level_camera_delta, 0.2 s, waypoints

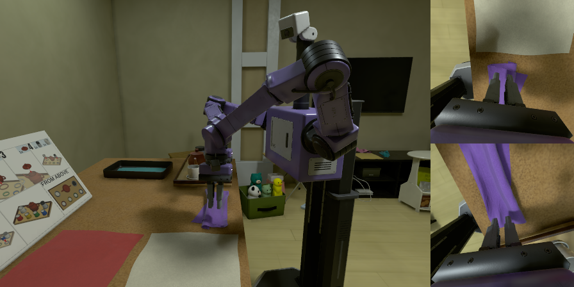R 11 343 874, -2 100 -8, -98 0 21, 15. L -3 342 680, -3 99 -16, -98 1 21, 15. Base. Camera 410, 0 22 98, 100 1 0

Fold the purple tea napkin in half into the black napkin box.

R470492502501517500497 L472493505505517498497 B500500500
